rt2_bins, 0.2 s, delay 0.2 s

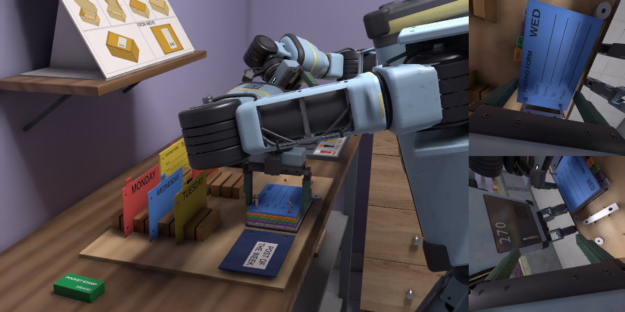R 327 -178 1056, -66 49 -57, 57 -17 -81, 110. L 335 33 904, 0 0 -100, -100 0 0, 110. Base. Camera 73 1080 1357, 31 -90 -31, -95 -32 0

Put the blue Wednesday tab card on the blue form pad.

0 126 130 130 119 109 138 0 130 133 148 123 128 128 93 128 128 128
